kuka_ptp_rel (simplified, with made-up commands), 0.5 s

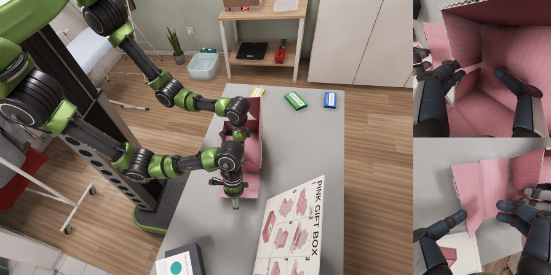R joints -3 21 90 -22 -108 -100, 584 -192 946, -3 33 -94, -8 94 33, 46, tips 0 -33 129, 12 30 131, -12 31 131. L joints -21 23 79 0 -103 -65, 572 -52 915, 2 -63 -78, -7 77 -63, 51, tips 0 31 144, 12 -38 147, -12 -37 147. Torso joints 692. Base. Camera 709 -564 1769, -28 57 -78, 96 21 -19

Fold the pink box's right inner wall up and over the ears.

R: PTP_REL {A1 -1.93, A2 -0.01, A3 1.85, A4 0.64, A5 -1.65, A6 1.13}
R: GRIP(40.4)
L: PTP_REL {A1 -0.02, A2 0.05, A3 -0.08, A4 -0.01, A5 0.01, A6 0.02}
L: GRIP(59.1)
